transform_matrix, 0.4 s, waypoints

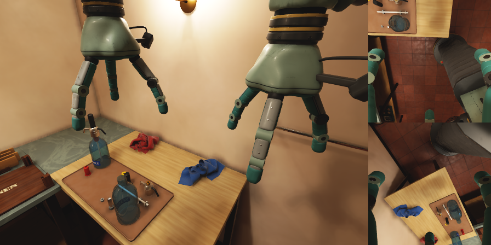R 365 -115 1363, 0 0 -100, 0 100 0, 142, tips 0 -82 147, 71 41 147, -71 41 147. L 430 145 1397, 0 0 -100, 0 -100 0, 142, tips 0 82 147, 71 -41 147, -71 -41 147. Base. Head 3 26. Camera 117 7 1521, 89 4 -44, 5 -100 0
right matrix: -1.000 0.002 -0.003 0.365 0.002 1.000 0.000 -0.115 0.003 0.000 -1.000 1.363; gripper: 0.142; thumb: 0.000 -0.082 0.147; index: 0.071 0.041 0.147; middle: -0.071 0.041 0.147
left matrix: 1.000 0.000 -0.003 0.430 0.000 -1.000 -0.001 0.145 -0.003 0.001 -1.000 1.397; gripper: 0.142; thumb: 0.000 0.082 0.147; index: 0.071 -0.041 0.147; middle: -0.071 -0.041 0.147
base: 0.000 0.000 0.000
head: 0.048 0.457

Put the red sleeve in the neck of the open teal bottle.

right matrix: -1.000 0.002 -0.002 0.365 0.002 1.000 0.001 -0.116 0.002 0.001 -1.000 1.364
left matrix: 1.000 0.000 -0.002 0.430 0.000 -1.000 0.000 0.144 -0.002 0.000 -1.000 1.397
base: -0.005 0.047 -0.096
